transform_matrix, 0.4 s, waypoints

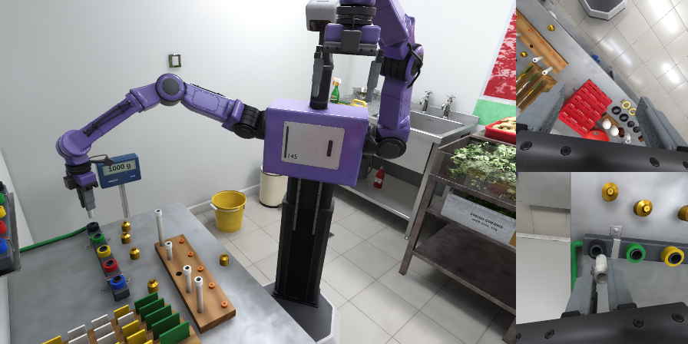R 439 -669 141, 0 1 -100, 35 94 1, 18. L 459 73 581, 0 0 -100, 0 100 0, 94. Base. Camera 1106 77 704, -87 -23 -44, -28 96 4
right matrix: -0.939 0.345 0.002 0.439 0.345 0.939 0.006 -0.669 0.000 0.006 -1.000 0.141; gripper: 0.018
left matrix: -1.000 0.000 0.000 0.459 0.000 1.000 0.000 0.073 0.000 0.000 -1.000 0.581; gripper: 0.094
base: 0.000 0.000 0.000

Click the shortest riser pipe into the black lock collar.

right matrix: -0.939 0.345 -0.015 0.435 0.344 0.939 0.022 -0.678 0.022 0.016 -1.000 0.139; gripper: 0.001
